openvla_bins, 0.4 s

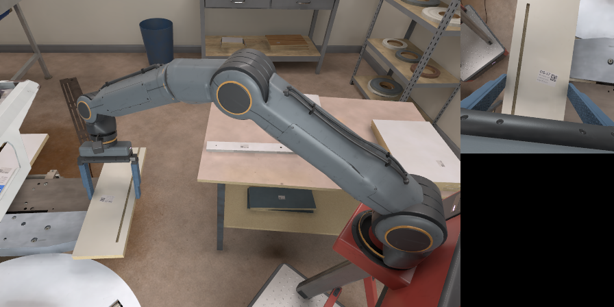R -348 122 865, -2 90 44, -100 1 -7, 126. Camera 939, 4 -72 -69

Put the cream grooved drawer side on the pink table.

187 95 162 126 167 165 230
